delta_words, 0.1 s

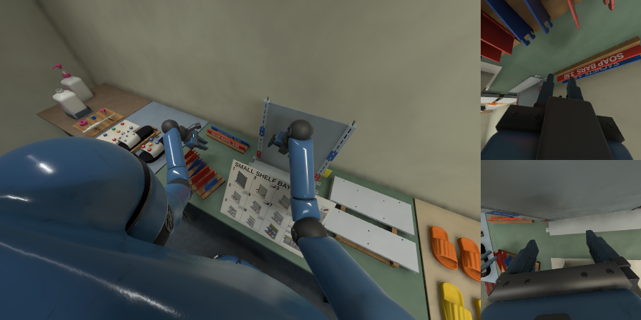R 184 553 501, -5 89 45, 88 25 -39, 94. L -202 670 634, 55 80 25, -16 -20 97, 28. Base. Camera 806, 0 79 62, 100 0 0

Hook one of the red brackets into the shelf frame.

R right 0 L left 38 down 5 near 6 tipnear 2 ccw 9 tipright 2
